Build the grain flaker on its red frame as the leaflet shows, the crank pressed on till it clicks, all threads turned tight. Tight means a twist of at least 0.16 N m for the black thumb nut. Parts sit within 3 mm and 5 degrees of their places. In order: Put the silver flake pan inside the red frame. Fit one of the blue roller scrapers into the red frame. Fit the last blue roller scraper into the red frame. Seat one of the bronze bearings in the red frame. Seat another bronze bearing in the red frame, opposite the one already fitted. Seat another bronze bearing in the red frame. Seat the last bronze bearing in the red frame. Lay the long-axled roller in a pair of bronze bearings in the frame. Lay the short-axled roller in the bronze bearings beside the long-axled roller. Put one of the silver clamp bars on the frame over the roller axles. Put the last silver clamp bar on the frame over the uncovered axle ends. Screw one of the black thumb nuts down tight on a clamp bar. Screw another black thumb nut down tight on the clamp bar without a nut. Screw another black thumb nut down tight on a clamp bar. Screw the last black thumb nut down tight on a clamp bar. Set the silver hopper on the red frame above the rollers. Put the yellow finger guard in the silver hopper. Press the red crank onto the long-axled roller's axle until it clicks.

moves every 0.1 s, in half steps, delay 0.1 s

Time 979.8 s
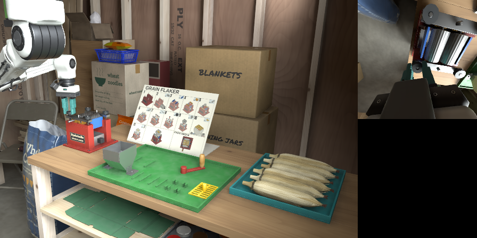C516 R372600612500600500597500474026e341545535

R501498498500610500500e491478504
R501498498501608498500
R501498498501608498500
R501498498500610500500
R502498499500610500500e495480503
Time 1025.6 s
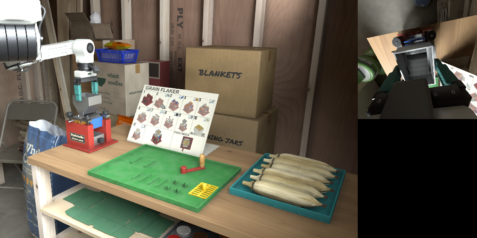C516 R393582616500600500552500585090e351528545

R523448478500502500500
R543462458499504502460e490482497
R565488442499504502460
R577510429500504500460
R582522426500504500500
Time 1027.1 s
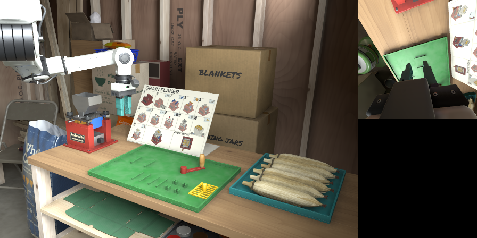C516 R446590569500600500561500579031e365540547

R579530427500504500500e565526506
R581530428501506498500e568524503
R581530428501506498500e571524500
R579530427500504500500e575522499
R579530427500504500500e578522496
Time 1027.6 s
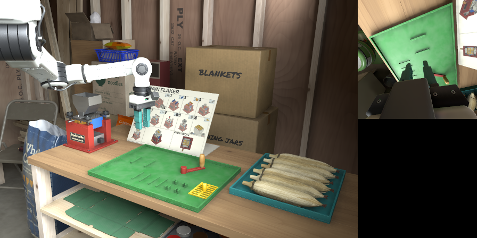C516 R467598550500600500565500576031e382546548

R579530427500504500500e581520492
R579530427500506500500e582518488
R579532427e584518483
R581530428501504498500e583516478
R579528427501504498500e584514474
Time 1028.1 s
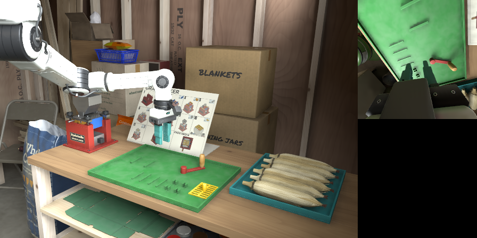C516 R488606531499600500567500574031e404551546

R579530427501506498500e586512471
R579530427e587510465
R579530427498504499500e586508460
R579530427498506499500e584508454
R576532432501506498500e581506451
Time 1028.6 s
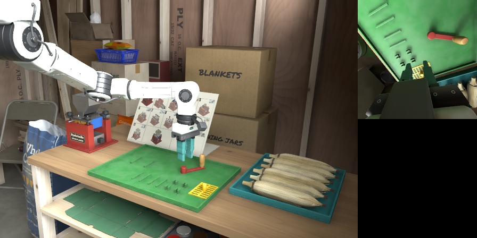C516 R508614512499600499570501571031e427554538

R570534437501504498500e573504450
R556534450501502498500
R537530467501502498500
R520522483
hold
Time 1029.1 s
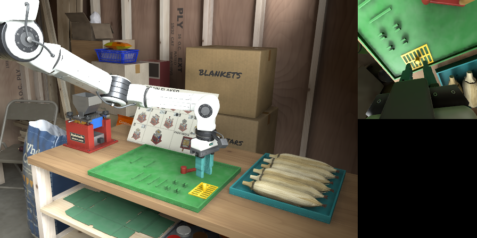C516 R523622499500600500573500569031e444555526

hold
hold
R500516500
R501534498500502500500
R499540498
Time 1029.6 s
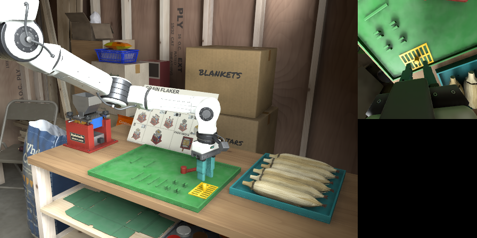C516 R523625499500600500573500569031e445556524

R498536499
R500534500
R500530500
R500516500
hold
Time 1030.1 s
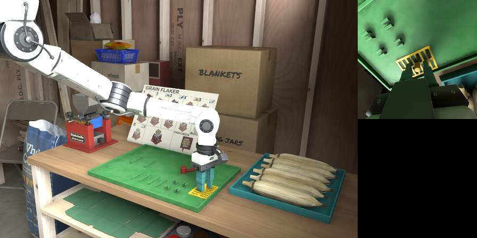C516 R523634498500600500573500568031e445560521

R500500500
R500500500500500500470
hold
hold
hold
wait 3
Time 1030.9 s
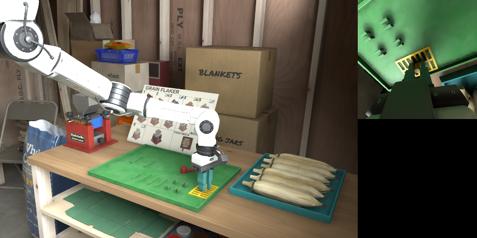C516 R523635499500600500573500568015e445560521

hold
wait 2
R498478501e499488512
R494456505500502500500e494480521
R480434517500506500500e479476536
R464426531500512500500e463476548
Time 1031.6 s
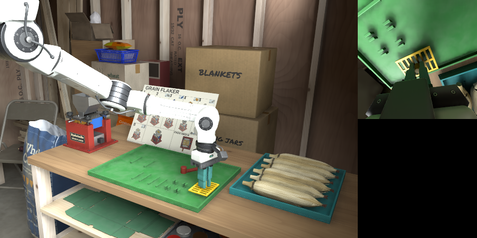C516 R523630499500600500574499568013e445558523

R448428550500518500500e446476557
R435438558499522502500e436478556
R427450566499524502500e426478556
R424458568499526502500e421480550
R421462571499528502500e418480545
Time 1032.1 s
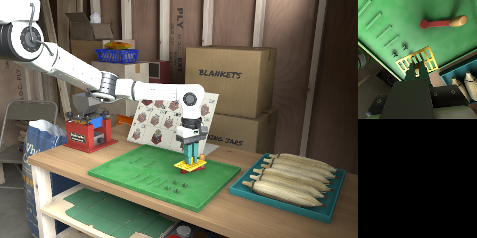C516 R509614511501600500584499555013e430553537

R421464571499528502500e415478542
R421464571499526502500e417476536
R422464569499526502500e416474532
R424464570500526500500e415472527
R423464571500526500500e417472522
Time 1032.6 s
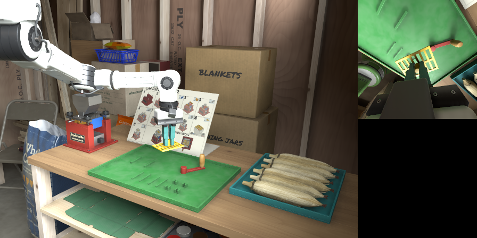C516 R489604530500600500594500533013e408547547

R424464570499526502500e418470518
R424464570499526502500e419470512
R424464570500526500500e421468508
R421464571500526500500e422466504
R421464571500528500500e425466501
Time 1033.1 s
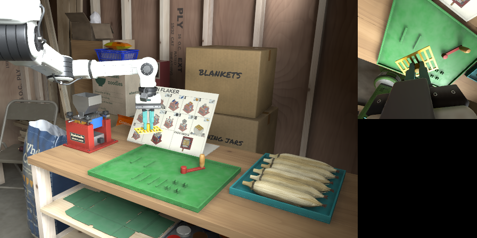C516 R469595548501600500600499510013e386539551

R424464570500528500500e428466498
R424464570500526500500
R424464570499526502500
R424464570499526502500
R424464570502526501500e445464490
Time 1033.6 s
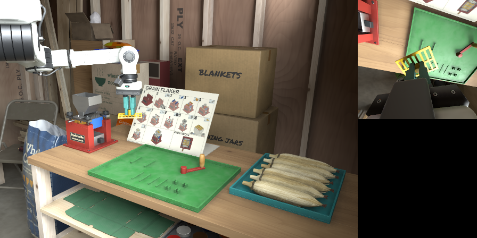C516 R448586566501600499599499485013e367531550

R422464569502526501500
R423464571500526500500
R424464570500526500500
R424464570502526501500
R422464569502528501500
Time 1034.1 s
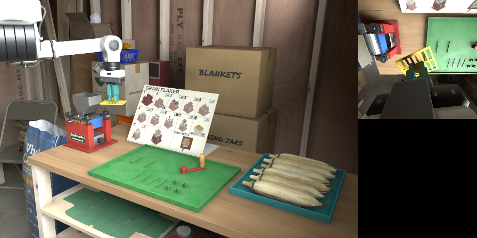C516 R428577585501600499593499462013e355524547

R424464570500528500500e481488493
R424464570500526500500e489498495
R424468570500526500500e496498499
R421474571502526501500e498498499
R424484570502526501500e502498501
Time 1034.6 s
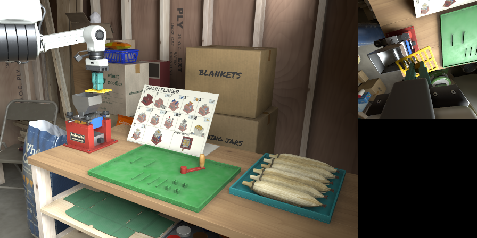C516 R408567603501600499581499441013e350521546

R435508558501524502500
R449530546501518502500
R471540527502510501500
R488538511502504501500
R497524503
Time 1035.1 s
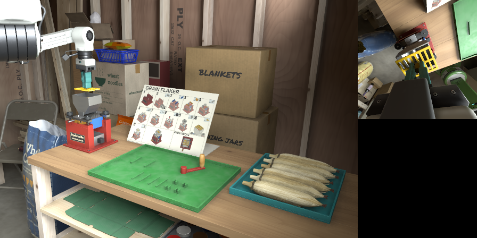C516 R393570616501600499569499428013e351522546

R500508500
hold
hold
hold
R499502496500502500500
R500506494499502502500
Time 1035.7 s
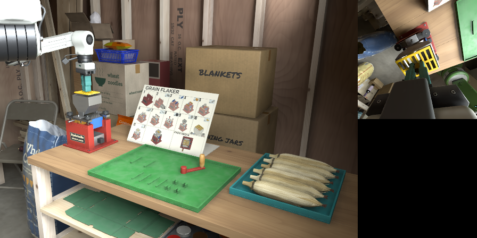C516 R393574617500600500569500428013e351524546

R499508496e498498499
R501508498e498496499
R498508499
R500508500
R500514500
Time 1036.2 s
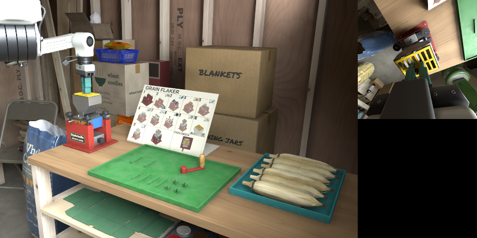C516 R393576616499600500568500427013e351524545

R501520498
R501524498
R500526500
R500526500
R500524500
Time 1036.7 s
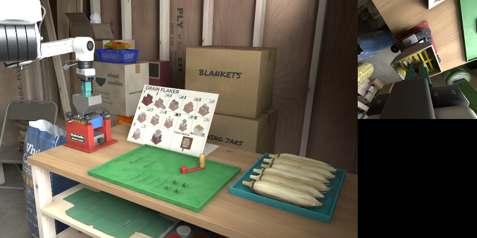C516 R393581616499600500568500427013e351527545

R501518498
R501514498
hold
hold
hold
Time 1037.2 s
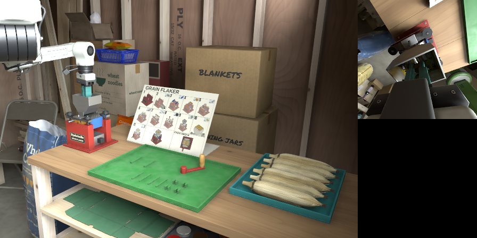C516 R393586616499600500568500427013e351529545

R500500500500500500512
hold
hold
hold
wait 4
R500488500
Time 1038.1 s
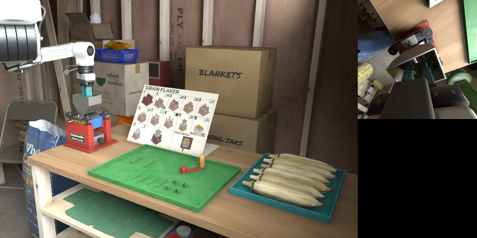C516 R393586616500600500568500427025e351529545

R500470500
R500452500
R501440498500502500500
R514440487498514501513
R536450469494534507500e508466509
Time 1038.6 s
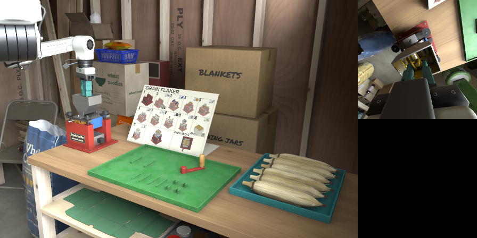C516 R393577616500600500568500427025e351525545

R556470456493550510500e516474511
R564496450493558510500e521486512
R566518446490562512500e528502512
R566528446490564512500
R567534447490562512500
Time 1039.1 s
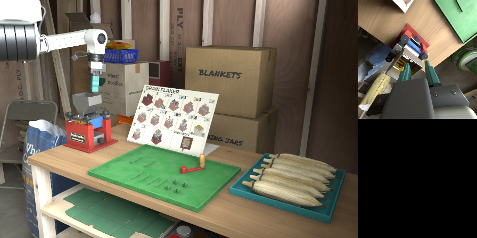C516 R406572605490599496531499405038e355520548

R567536449491562510500
R567536449493562510500
R567536447492562512500e542494514
R567536449490562512500e551476519
R566536451490562512500
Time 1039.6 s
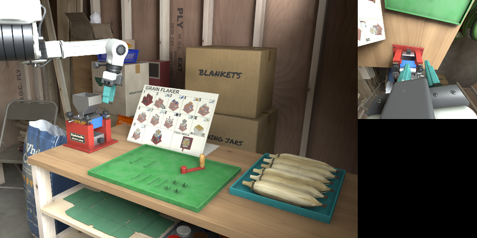C516 R424582591478597498475492403038e365523551

R566536451491560510500
R567534449493560510500
R569534449493562508500
R570536452496562507500e557504506
R572538452499562502500
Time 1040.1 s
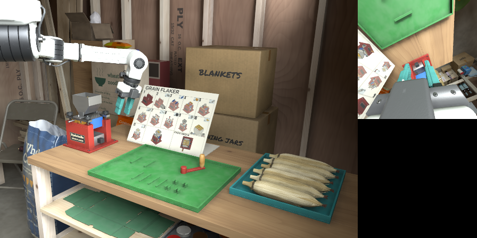C516 R441591579469595506429481432038e380523555

R574536453504562495500
R574538453507562490500
R576536453508562488500
R577536451508562486500
R577536451508562486500
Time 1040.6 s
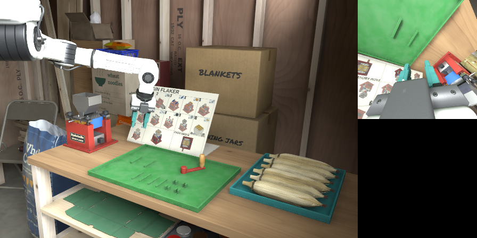C516 R460601566481595525403486480038e391526555

R577536451508560488500
R579536450508562488500
R580536448508562488500
R578534448508562488500
R578534446508562488500
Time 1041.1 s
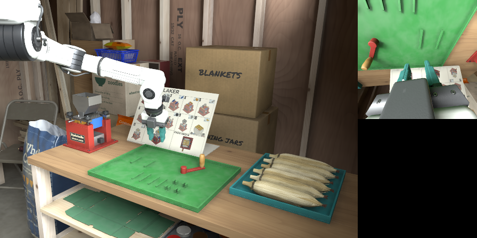C516 R481611553509593534406496535038e399531554

R576536445508562488500
R576534445508560488500
R571532450508558488500
R558526457505548489500
R542520469504534493500
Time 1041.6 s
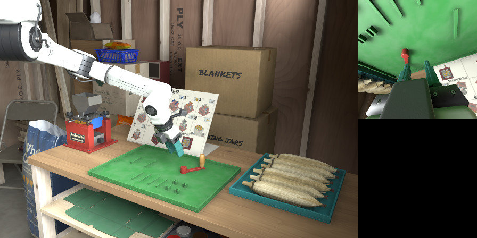C516 R501620539536589529438500579038e409536551

R526510483502520494500
R510504493501510496500
hold
hold
hold
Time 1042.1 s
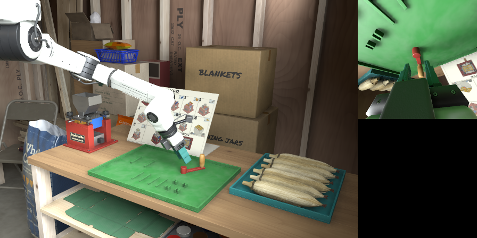C516 R507623535545586523454500589038e411537550

R499516502
R501532502499500502500
R499540502
R500536500
R500532500
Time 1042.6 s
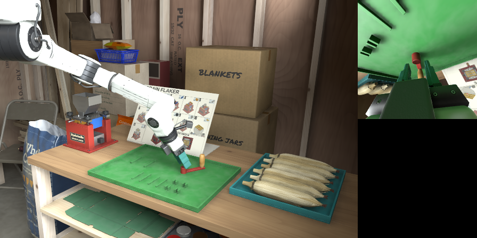C516 R507629535544587523453500589038e412540549

R500528500
R499518498
hold
hold
R500498500500500500462
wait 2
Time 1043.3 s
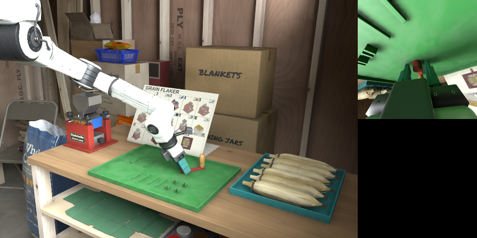C516 R507634535544587523454500589038e413544548

hold
hold
hold
R500500500
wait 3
R499480502
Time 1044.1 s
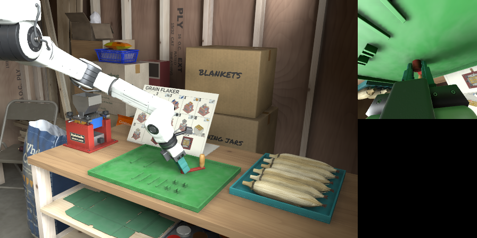C516 R507634535544587523454500589024e413544548

R493458502498496501500
R474440509493480508500
R451436513485464515500
R434446520482452520500
R425464522479446523500
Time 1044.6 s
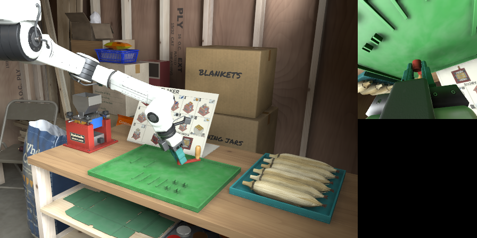C516 R502624537536590524442502582024e410537550

R423478521478444525500
R423484521476444524500
R421488521478444525500e474494505
R422490517478444525500e476496503
R424490518478444525500
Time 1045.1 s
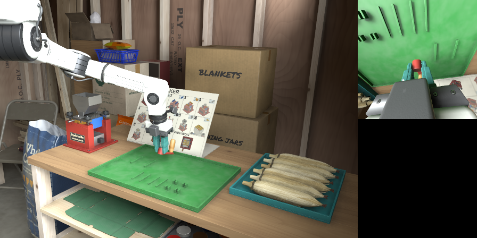C516 R482617542506599515410499544024e402535552

R424492518476444524500
R424492518476444524500
R425490516478444525500
R427488514478444525500
R429488515478444525500e465506498
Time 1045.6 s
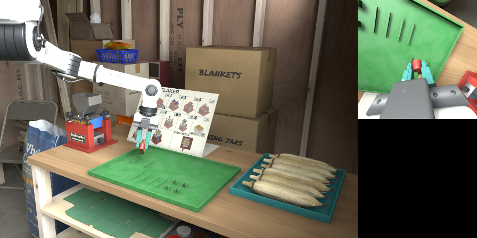C516 R462615547482598490402482498024e393537552

R429490515478444525500e468508497
R429488515478446525500e464508496
R432488513478446525500e462512493
R432488513479446523500e460512493
R435488517482444518500
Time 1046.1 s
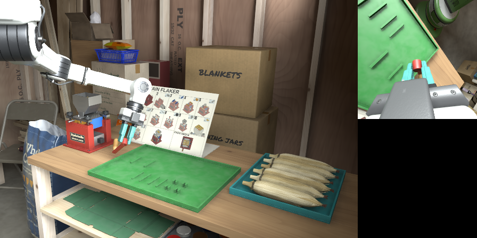C516 R444612550474588459420457458024e383539551

R436488519491444508500
R442492521504446495500
R443494523515446484500
R444494528521446477500e367510441
R444492529524444476500e372512430
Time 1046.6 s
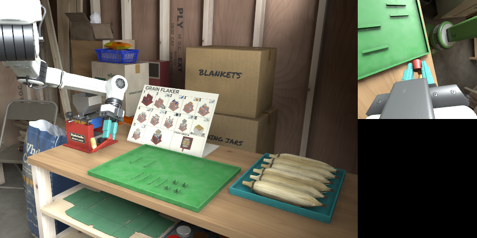C516 R428610556497585448450454427024e361543544

R443492531522444475500e384518419
R443492531521444477500e396524407
R442490533523446478500e408528401
R442490533523446478500e420532394
R438490534522446475500e432536389
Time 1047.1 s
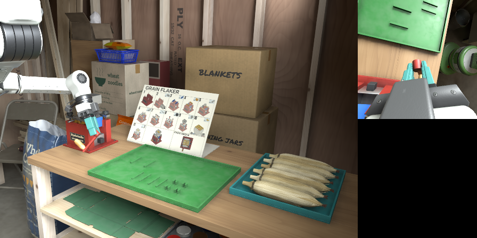C516 R413608564537590476487479403024e331548522

R438488536522444475500e446540384
R438488536524444476500e462544385
R436486535523444478500
R434488535521446477500
R433486537521446477500
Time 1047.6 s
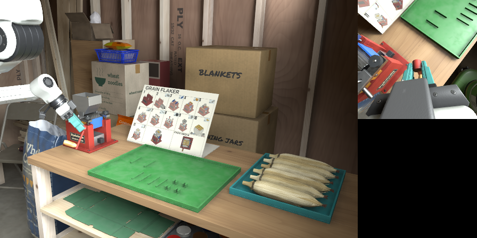C516 R397606573558580518534497406024e319559493

R433486539524444476500
R433484539524444476500e526552412
R436486540521448477500
R443486540520452481500
R465490536515464485500
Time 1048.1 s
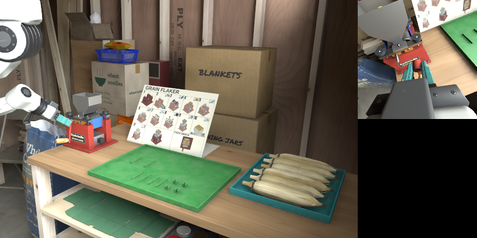C516 R379602583553559561574502433024e324572469

R485494529509478492500
R495498517503490497500
R498498506
hold
hold
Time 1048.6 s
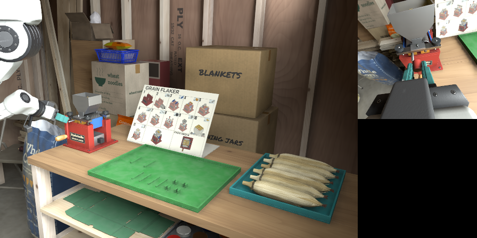C516 R374601589544551574586500449024e329578466

R498510506
R496522513502502499500
R494528519
R494526519504500501500
R496518515
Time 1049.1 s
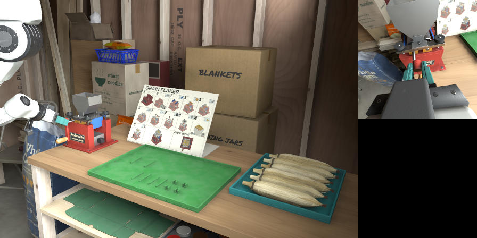C516 R373605592545550574585500448024e330579468

R499510510
R504502509
R505500510
R504500507
R504500507
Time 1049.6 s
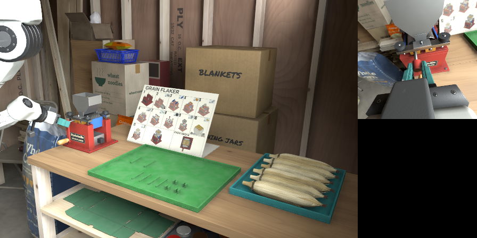C516 R374607595545549575585502448024e332580470

R505498506
R505498506
R505498506
R504498507501502498500
hold
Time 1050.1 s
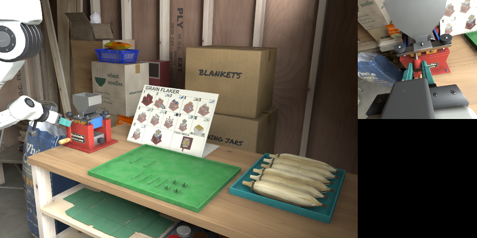C516 R374607597545549575585502448024e332580472

hold
hold
R505498506
R509500513
R511500513
R507498510
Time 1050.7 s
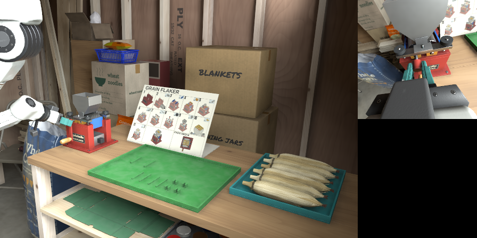C516 R376607599545549575585501447024e332580474

R507498510
R509498511
R509498511
hold
R505498504
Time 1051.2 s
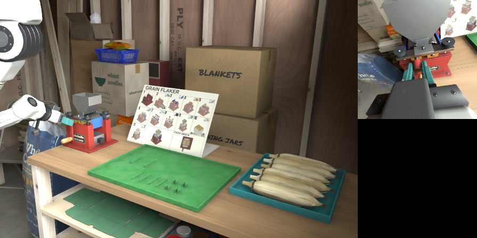C516 R376607600545550574585501447024e332580476

R502498499
R500498494e496498493
R496498491e495498490
hold
hold
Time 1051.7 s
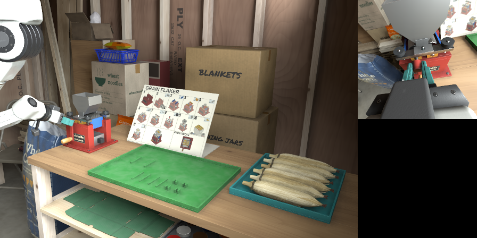C516 R376607600545549575585501448024e332580475

hold
R501498498
R502500501500500500511
R501500502
hold
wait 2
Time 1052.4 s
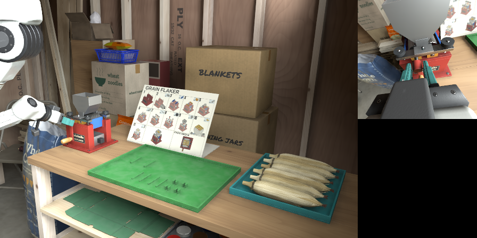C516 R376607600545549575585501448034e332580475

hold
R499498498
R493490488
R484482475500500500540
R477472464500500500540
R475462457500500500540
